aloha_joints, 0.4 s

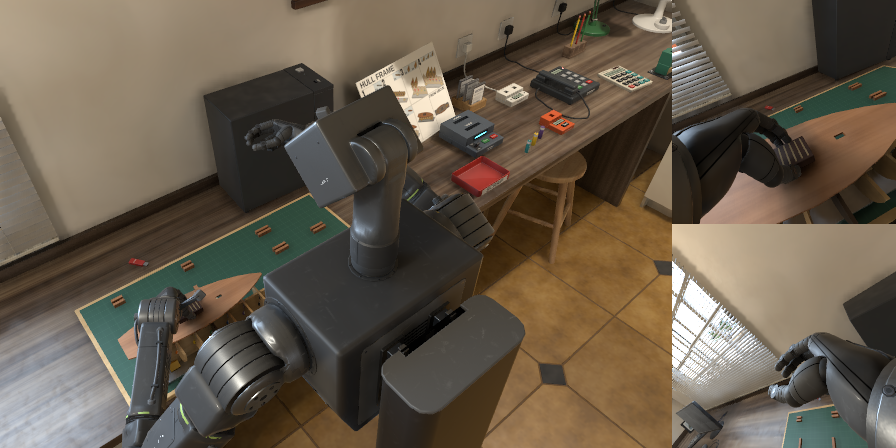R joints 31 38 -15 114 -108 45 -108, 554 -116 464, 11 99 -12, 99 -11 -2, 18, tips 13 24 105, 20 55 105, 5 54 105, -8 33 55, -18 33 50. L joints 11 34 -27 111 30 -56 43, 502 135 147, 5 -41 -91, -100 1 -6, 28, tips 12 -19 104, 20 -60 105, 6 -60 105, -9 -36 47, -18 -35 42. Torso joints 808. Base. Camera -316 366 1135, 57 -46 -68, -63 -78 0
[0.199, 0.600, -0.480, 1.939, 0.530, -0.984, 0.753, 0.35, 0.012, -0.019, 0.104, 0.020, -0.060, 0.105, 0.006, -0.060, 0.105, -0.009, -0.036, 0.047, -0.018, -0.035, 0.042, 0.543, 0.666, -0.262, 1.994, -1.877, 0.782, -1.884, 0.23, 0.013, 0.024, 0.105, 0.020, 0.055, 0.105, 0.005, 0.054, 0.105, -0.008, 0.033, 0.055, -0.018, 0.033, 0.050, 0.808, 0.000, 0.000, 0.000]

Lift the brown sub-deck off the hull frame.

[0.295, 0.722, -0.430, 1.716, 0.799, -0.752, 0.503, 0.17, 0.016, -0.049, 0.093, 0.018, -0.043, 0.100, 0.005, -0.045, 0.100, -0.009, -0.036, 0.047, -0.018, -0.034, 0.043, 0.543, 0.666, -0.262, 1.995, -1.877, 0.782, -1.884, 0.22, 0.013, 0.024, 0.105, 0.020, 0.055, 0.105, 0.005, 0.055, 0.105, -0.008, 0.033, 0.055, -0.017, 0.033, 0.050, 0.808, 0.000, 0.000, 0.000]
